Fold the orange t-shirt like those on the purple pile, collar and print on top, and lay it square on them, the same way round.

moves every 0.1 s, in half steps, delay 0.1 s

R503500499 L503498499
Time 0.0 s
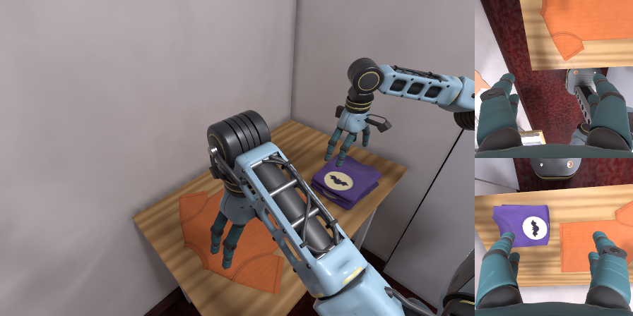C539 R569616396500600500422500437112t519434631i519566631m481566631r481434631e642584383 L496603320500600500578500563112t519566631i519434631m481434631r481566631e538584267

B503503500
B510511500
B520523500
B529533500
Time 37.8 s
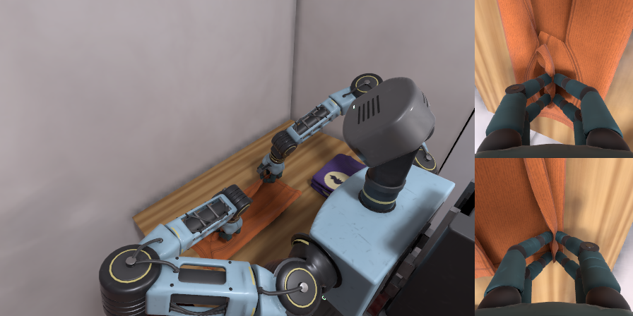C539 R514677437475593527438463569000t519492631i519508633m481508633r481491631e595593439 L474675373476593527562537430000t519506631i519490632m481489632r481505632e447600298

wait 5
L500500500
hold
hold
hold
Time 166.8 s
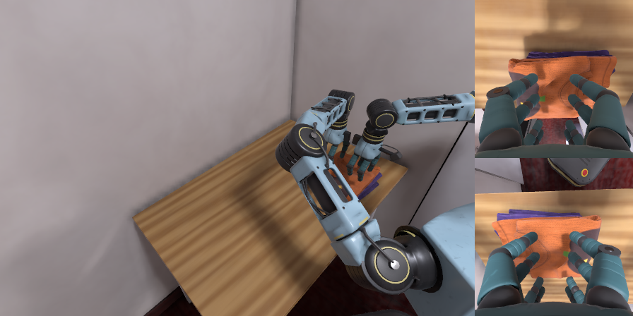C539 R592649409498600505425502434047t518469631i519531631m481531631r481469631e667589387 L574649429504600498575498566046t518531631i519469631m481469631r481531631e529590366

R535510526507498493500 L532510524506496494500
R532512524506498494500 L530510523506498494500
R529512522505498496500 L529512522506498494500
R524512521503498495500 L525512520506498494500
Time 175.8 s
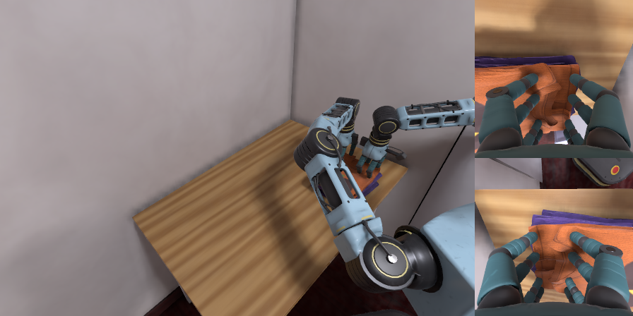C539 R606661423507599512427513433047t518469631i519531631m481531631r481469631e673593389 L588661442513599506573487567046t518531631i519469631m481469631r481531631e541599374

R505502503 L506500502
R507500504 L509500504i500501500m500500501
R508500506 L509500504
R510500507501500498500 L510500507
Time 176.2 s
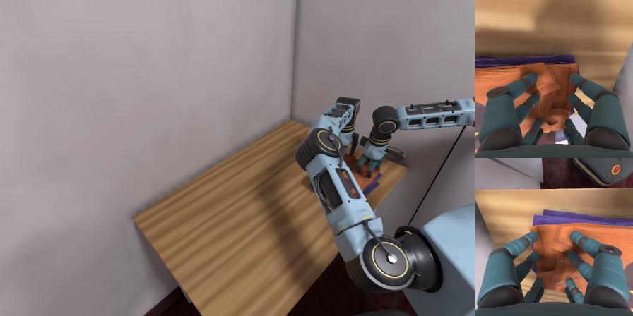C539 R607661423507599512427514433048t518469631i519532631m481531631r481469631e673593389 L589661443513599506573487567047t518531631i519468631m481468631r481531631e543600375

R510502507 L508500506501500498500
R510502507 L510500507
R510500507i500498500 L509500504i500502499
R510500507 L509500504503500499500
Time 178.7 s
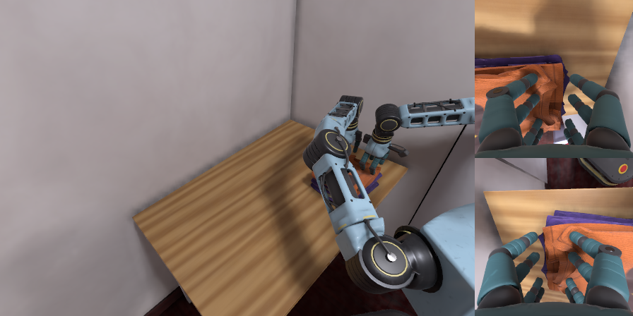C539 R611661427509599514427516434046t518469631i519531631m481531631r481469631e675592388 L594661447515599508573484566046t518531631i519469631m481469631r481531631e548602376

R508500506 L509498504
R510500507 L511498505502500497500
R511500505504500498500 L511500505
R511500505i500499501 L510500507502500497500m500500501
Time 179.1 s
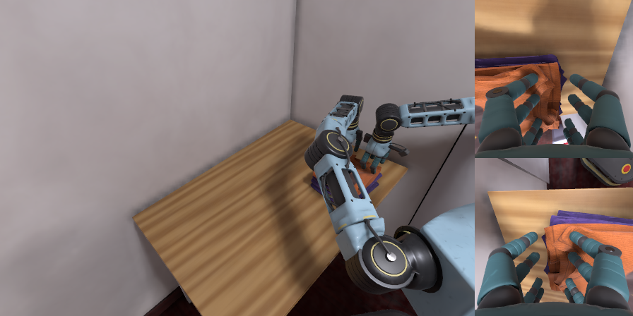C539 R613661429510598515427518434046t518469631i519531631m481531631r481469631e675592388 L595660448516598509573482566046t518531631i519469631m481469631r481531631e549603376

R508498506 L508500506i500500501
R508500506502500497500 L508498506504502498500
R510500507i500499500 L508498506
R510500507 L508498506i500501500
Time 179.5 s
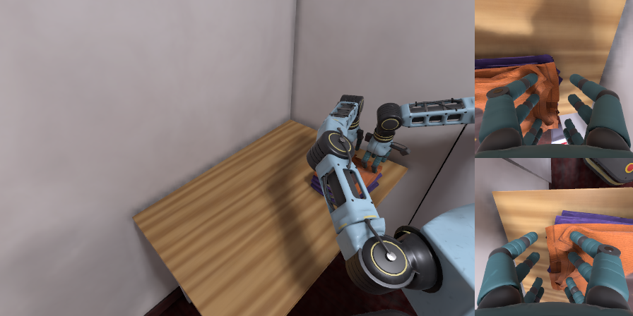C539 R614661430512598516427519434047t518469631i519532632m481531631r481469631e676592388 L597660449518598510573480565046t518531631i519468631m481468632r481531631e550603377

R508500506 L508500506501500498500
R509500504502502497500i500498500 L508500506502500497500m500501500
R508500503 L508500503m500502499
R508500503 L508498503
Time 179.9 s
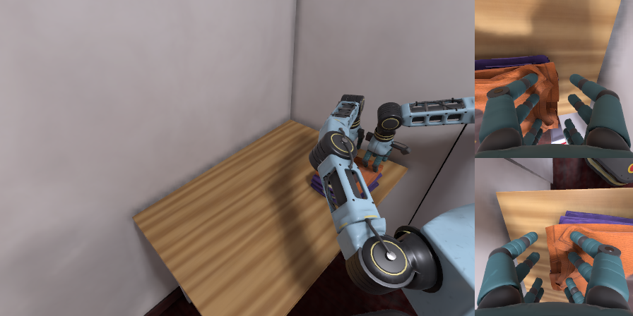C539 R616661431513598517427521435047t518469631i519532631m481531631r481469631e676592388 L598660451519598510573479565046t518531631i519469631m481468631r481531631e552604377

R505500503 L506498502501500498500i500501500
R505500503i500498499 L506500502
hold
Ri500498499 Lm500499500
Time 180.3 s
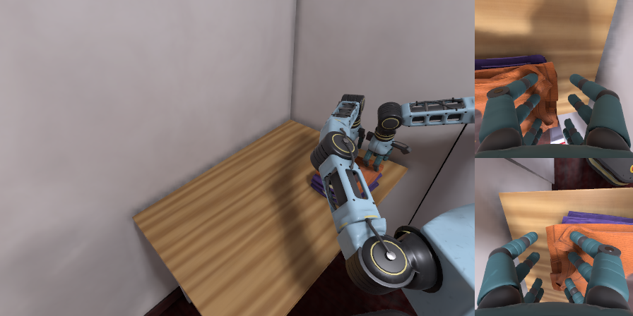C539 R616661432513598517427521435046t518469631i519531631m481531631r481469631e676592388 L599660451519598511573478565046t518531631i519469631m481470631r481531631e553605377

Ri500498500
hold
hold
Ri500499500
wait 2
L499500497
hold
Li500502499
hold
Ri500500501
hold
R501496498 L499494497
R501488498m500499501 L499486497i500500501
R499478497 L498476496
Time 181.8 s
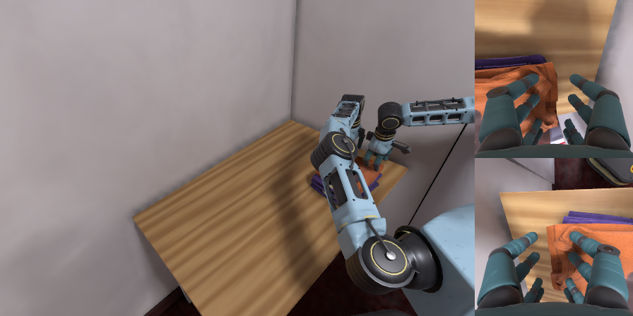C539 R616660432513598517427521435046t518469631i519531632m481531631r481469631e676592388 L599660451519598511573478565045t518531631i519470631m481469631r481531631e553604377

R499470497i500500499 L498470496i500499500
R498466496502498501500m500500499 L497466493i500499500e507482497
R496464495 L496466492
R494466491 L494466491501500503500
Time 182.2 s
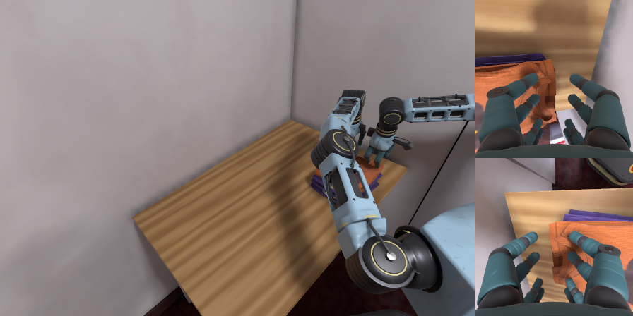C539 R616655431513598517427521435046t518469631i519531631m481530631r481469631e677590387 L599655451519597511573478565045t518531631i519469631m481469631r481531631e553601376

R491468489499500502500 L489468488498500503500
R487470484498502503500 L484470484497500505500
R478470478497502505500e490488493 L478472476496502507500
R470472470496502507500e487488494 L471472468496502507500
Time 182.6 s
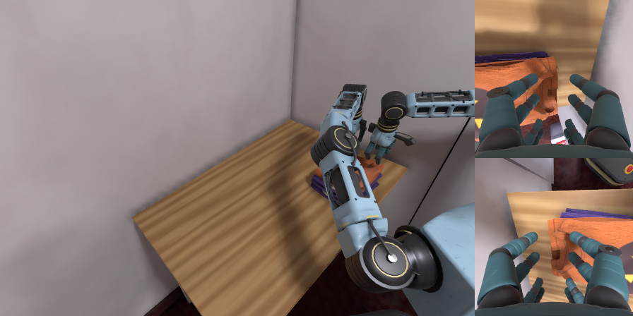C539 R614650429511598516426519435046t518469631i519531631m481531631r481469631e676588387 L596650449517598510574481565046t518531631i519469631m481469631r481531631e551598375

R464474461494500506500e482488495 L464472461496502507500
R457476457494500506500 L457476457494500506500
R455480455494500506500 L454480454493500507500
R455486455493500507500 L454486454493500507500
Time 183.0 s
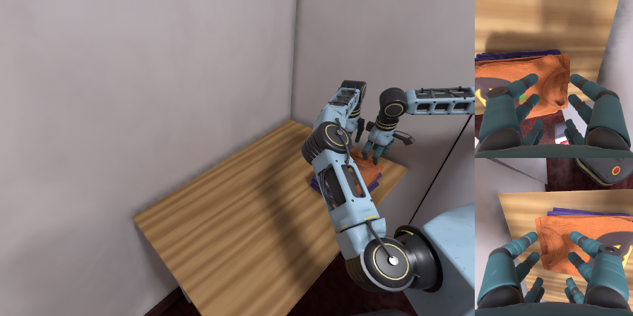C539 R607646423508599513426515435046t518469631i519531631m481531631r481469631e673586386 L590645442513599507574485565046t518531631i519469631m481469631r481531631e543593372

R457492457494502508500 L457492457493502507500
R460496459493500510500 L459496460493502507500
R461500462493500510500 L462498463492500509500
R463500465492500509500 L463500465492500509500
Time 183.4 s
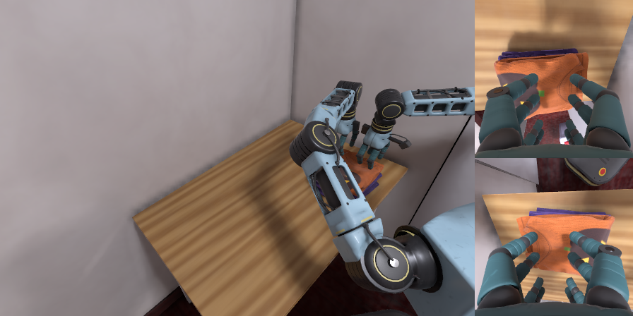C539 R600645416503599509425509434046t518469631i519531631m481531631r481469631e671587386 L582645436509600503575491565046t518531631i519469631m481469631r481531631e536591369

R465502467493500507500e481502499 L465502467492500509500
R466504468493500507500e481502499 L466504468493500507500
R468506469494500508500 L470504470493500507500e483492489
R470506473494500508500 L470506473493500507500e486492488
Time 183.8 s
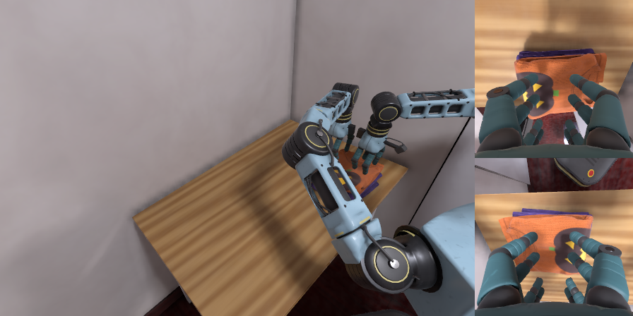C539 R594646410499600505425503434046t518469631i519531631m481531631r481469631e668587386 L576645430505600499575497566046t518531631i519469631m481469631r481531631e531589367

R473506475496500507500 L475506476
R477508480494500506500 L478506478496500507500
R481508482 L480506479497500505500
R487506487498500503500 L486506486
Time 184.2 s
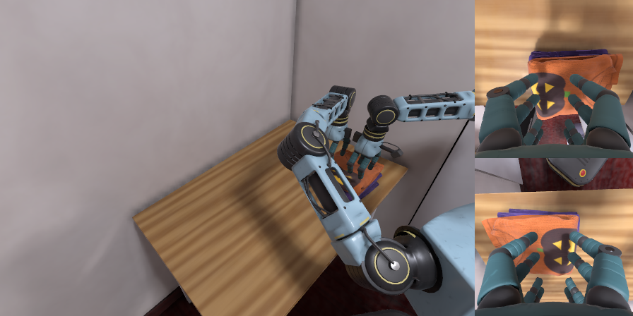C539 R589647407496600502425498434046t518469631i519531631m481531631r481469631e665588386 L572646427501600496576502565046t518531631i519469631m481469631r481531631e529588365

hold
R499500494 L498500496499500502500
R501500496499500502500
hold
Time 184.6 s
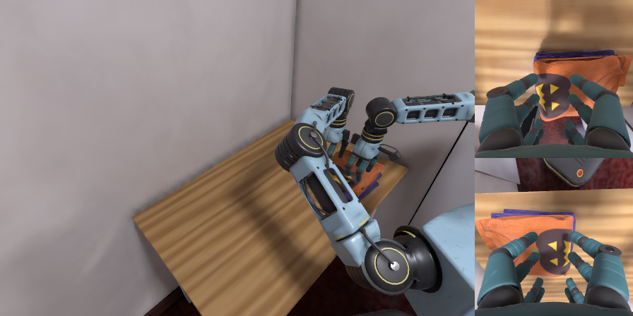C539 R588647406495600502425498434046t518469631i519531631m481531631r481469631e665588386 L571647426500600495576503565046t518531631i519469631m481469631r481531631e528588364

R501498498
Rt500494499i500506500m500506500r500494500 L501498496t500506500i500494500m500494500r500506500
R502494497t500482499i500518500m500518500r500482500 L496492492500502500500t500518500i500482500m500482500r500518500
R503488495t500472500i500529500m500529500r500471500 L489484488t500529500i500471500m500471500r500529500
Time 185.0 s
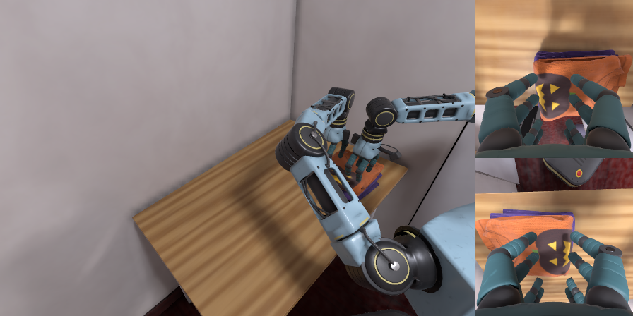C539 R588647406495600501425497434059t518462631i519537631m481536631r481463631e665588386 L570647425500600495576503565058t518538631i519464631m481463631r481537631e528588364

R504482493t500473500i500529500m500530500r500471500 L482474483500506500500t500527500i500470500m500471500r500529500
R506478492 L478468478500506500500t500518499
R507476490t500492499 L473464475500508500500i500490499
R508476488 L471464471500508500500
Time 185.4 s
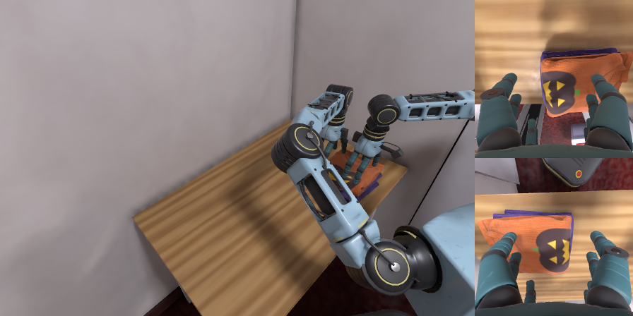C539 R589644405495600502425497434112t518435631i519565631m481565631r481435631e666587386 L567642422500600495578503563112t518565631i519435631m481435631r481565632e524587361

R509474487 L466466468500508500500
R511474483i500501500 L461470464500510500500
R512472482e508482491 L456474461500510500500
R513474480 L454478457499512502500
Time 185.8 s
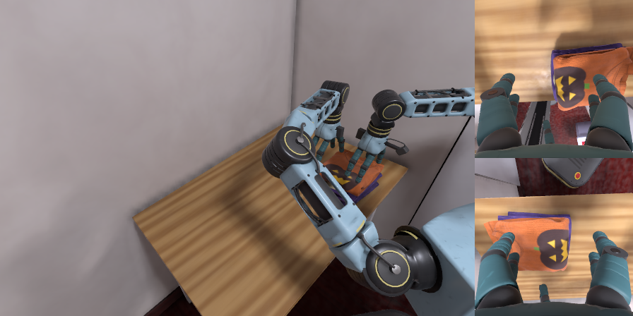C539 R590640402495600502425497434112t518434631i519566631m481566631r481434631e668585385 L560637417500600495581502558112t518566631i519434631m481434631r481566631e518585356

R515476481 L452480456499512502500
R516476480 L449482454499514502500
R519478479 L447482453500514500500e458502455
R520480477 L447484450498514499500
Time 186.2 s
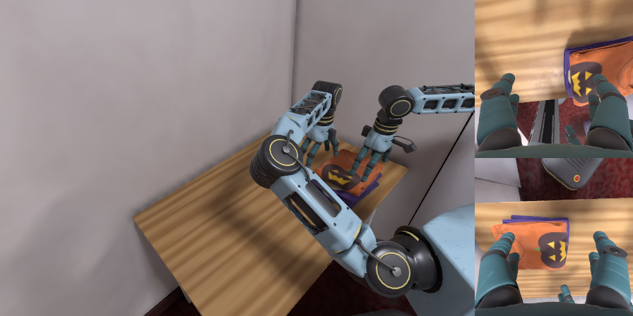C539 R593636399495600502425497434112t518434631i519566631m481566631r481434631e671582383 L552634410500600496585503552112t518566631i519434631m481434631r481566631e510586348

R521482476 L447486450497514501500
R522482474 L447488450497512501500
R524484475 L449490451499512502500
R524486475 L450490452500512500500
